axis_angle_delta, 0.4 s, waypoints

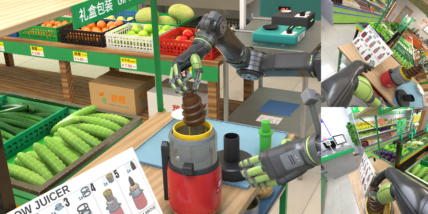R 509 -21 387, -17 68 -72, 97 24 -1, 12, tips 15 36 124, 24 58 124, 5 68 126, -10 43 55, -22 42 50. L 333 285 346, 15 -88 -45, -89 -32 32, 96, tips 15 12 123, 21 -106 124, 4 -106 125, -13 -107 122, -28 -104 102. Base. Camera 453 1290 905, 10 -91 -40, -99 -8 -6

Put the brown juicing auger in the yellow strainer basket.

right position: -0.3 -0.2 -0.6; rotation: 0.62 -0.78 0.00 7.0; gripper: 0.0; thumb: 0.1 1.7 -0.6; index: -0.1 -0.3 -0.1; middle: 0.1 -1.7 -0.8; ring: 0.0 -0.1 0.0; little: 0.1 -0.1 0.0
left position: 0.0 0.0 0.0; rotation: 0.15 -0.15 0.98 0.5; thumb: 0.0 0.0 0.0; index: 0.0 0.0 0.0; middle: 0.0 0.0 0.0
base: 0.0 0.0 0.0
